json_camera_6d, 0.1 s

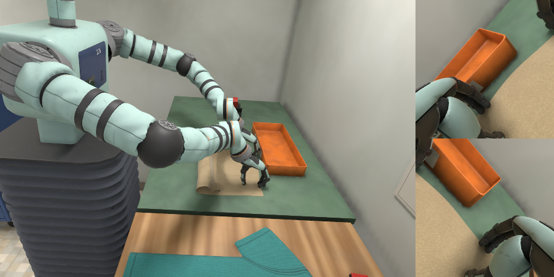R 144 143 841, -8 87 48, 100 7 3, 37, tips 12 15 105, 18 65 105, 3 64 105. L 145 63 985, -7 87 48, -100 -7 -3, 37, tips 13 -15 104, 17 -64 105, 4 -64 105. Base. Camera 1357, 6 -87 -49
{"right": {"position": [0.144, 0.143, 0.841], "rotation": [0.007, -0.482, 0.876, 0.997, 0.072, 0.031], "gripper": 0.037, "thumb": [0.012, 0.015, 0.105], "index": [0.018, 0.065, 0.105], "middle": [0.003, 0.064, 0.105]}, "left": {"position": [0.145, 0.063, 0.985], "rotation": [-0.010, 0.483, -0.876, -0.997, -0.068, -0.026], "gripper": 0.037, "thumb": [0.013, -0.015, 0.104], "index": [0.017, -0.064, 0.105], "middle": [0.004, -0.064, 0.105]}, "base": [0.000, 0.000, 0.000]}

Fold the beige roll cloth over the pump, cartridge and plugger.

{"right": {"position": [0.142, 0.146, 0.843], "rotation": [0.008, -0.482, 0.876, 0.996, 0.079, 0.035], "gripper": 0.026, "thumb": [0.012, 0.021, 0.105], "index": [0.018, 0.060, 0.105], "middle": [0.003, 0.059, 0.105]}, "left": {"position": [0.144, 0.066, 0.986], "rotation": [-0.010, 0.484, -0.875, -0.997, -0.072, -0.029], "gripper": 0.029, "thumb": [0.013, -0.019, 0.104], "index": [0.017, -0.060, 0.105], "middle": [0.004, -0.061, 0.105]}, "base": [0.000, 0.000, 0.000]}
